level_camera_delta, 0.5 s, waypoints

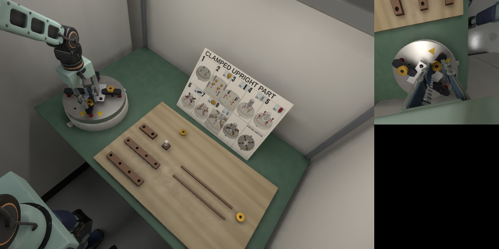R -307 684 533, 0 100 0, -55 0 -83, 29. Base. Camera 821, 10 83 55, 99 -12 0

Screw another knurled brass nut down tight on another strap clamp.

R500499500500573500490
